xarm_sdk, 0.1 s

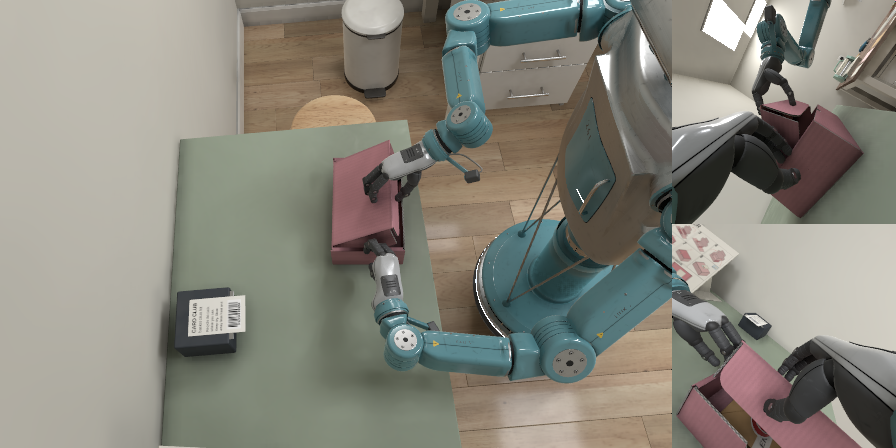R 568 60 143, 30 18 -94, 94 12 32, 40, tips 15 19 124, 20 74 125, 4 74 125. L 601 169 73, 30 -65 -70, 3 74 -67, 21, tips 15 -29 124, 20 -66 125, 4 -64 125. Base. Camera 646 623 1143, 3 -45 -89, -100 2 -4
right.set_servo_cartesian([568.4, 59.8, 142.6, 161.0, -7.6, 100.2])
right.set_gripper_position(350)
right.move_thumb(15.2, 19.2, 124.0)
right.move_index(20.4, 73.7, 124.8)
right.move_middle(4.1, 73.9, 125.4)
left.set_servo_cartesian([600.8, 169.1, 73.4, -136.0, 14.0, -169.0])
left.set_gripper_position(184)
left.move_thumb(15.0, -28.9, 123.9)
left.move_index(20.4, -65.6, 125.5)
left.move_middle(3.5, -63.6, 124.8)
base.move(0.0, 0.0, 0.0)

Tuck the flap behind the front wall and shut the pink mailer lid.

right.set_servo_cartesian([569.2, 59.8, 134.8, 158.3, -7.3, 100.5])
right.set_gripper_position(211)
right.move_thumb(15.3, 25.2, 123.5)
right.move_index(20.4, 71.2, 124.8)
right.move_middle(4.1, 71.4, 124.9)
left.set_servo_cartesian([601.1, 169.8, 60.0, -137.5, 13.5, -169.2])
left.set_gripper_position(51)
left.move_thumb(15.4, -29.1, 123.7)
left.move_index(20.4, -46.6, 119.5)
left.move_middle(3.7, -66.9, 125.9)
base.move(0.0, 0.1, 0.0)
